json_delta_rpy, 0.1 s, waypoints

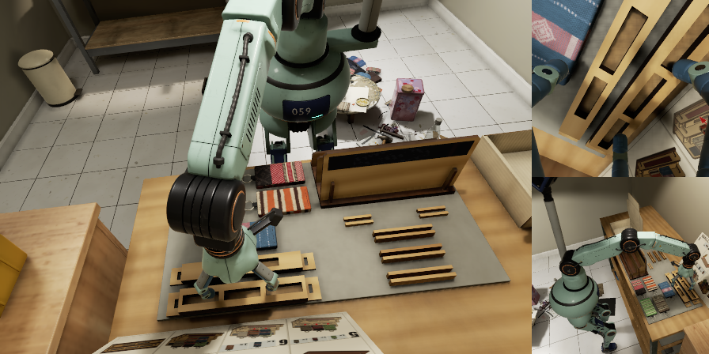R 599 -217 62, -11 0 -99, 99 0 -11, 109, tips 0 -62 147, 54 31 147, -54 31 147. Base. Camera 845 -143 612, -65 -1 -76, 9 99 -8

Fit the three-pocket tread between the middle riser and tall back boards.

{"arm": {"position": {"x": 0.1, "y": 0.0, "z": -14.7}, "rotation": {"roll": -0.3, "pitch": -0.4, "yaw": 0.0}, "grip": 0.77, "thumb": {"thumb_x": 0.0, "thumb_y": -0.1, "thumb_z": 0.0}, "index": {"index_x": -0.3, "index_y": 0.4, "index_z": -0.1}, "middle": {"middle_x": -0.3, "middle_y": 0.1, "middle_z": 0.0}}, "base": {"forward": -0.4, "left": 0.4, "turn_left": 0.0}}
